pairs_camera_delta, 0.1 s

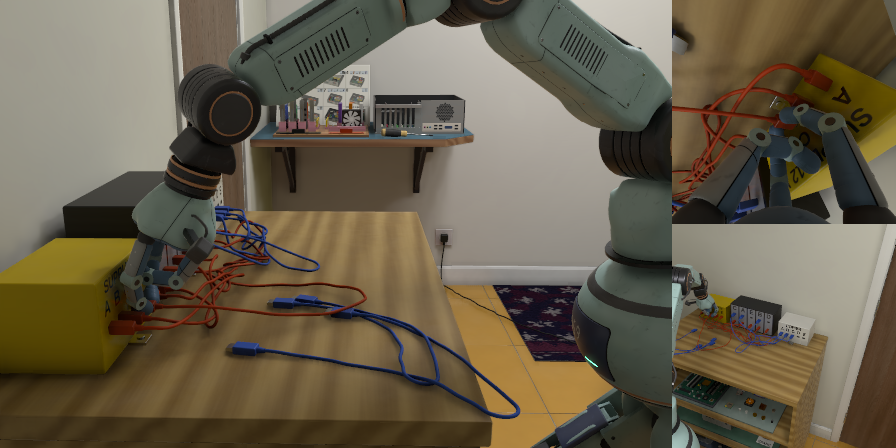R -224 93 765, -39 89 25, -92 -38 -9, 19, tips 0 28 101, 11 -3 142, -12 -3 142. Base. Camera 1160, -1 -96 -26

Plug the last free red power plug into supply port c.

position x=-4 y=+1 z=+0 rotation rx=+0.0 ry=-0.1 rz=+0.2 grip=-15 thumb thumb_x=+0 thumb_y=+0 thumb_z=+0 index index_x=-17 index_y=+2 index_z=-8 middle middle_x=+19 middle_y=+3 middle_z=-7
